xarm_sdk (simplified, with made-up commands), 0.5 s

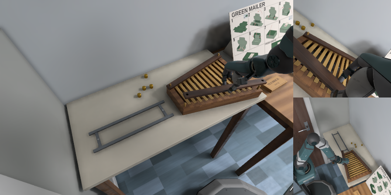R 462 -84 113, 0 3 -100, 96 -28 0, 13, tips 15 27 124, 16 63 125, 7 45 62. Base. Camera 222 357 594, 58 -25 -78, -49 -87 -9
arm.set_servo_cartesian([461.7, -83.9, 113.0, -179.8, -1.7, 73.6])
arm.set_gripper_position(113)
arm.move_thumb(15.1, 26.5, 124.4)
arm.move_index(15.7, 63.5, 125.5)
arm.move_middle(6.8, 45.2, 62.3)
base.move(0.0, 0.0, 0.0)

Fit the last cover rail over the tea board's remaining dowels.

arm.set_servo_cartesian([462.7, -85.9, 103.0, -179.8, -2.4, 72.6])
arm.set_gripper_position(0)
arm.move_thumb(16.0, 38.1, 121.8)
arm.move_index(17.1, 53.4, 122.4)
arm.move_middle(6.8, 45.2, 62.2)
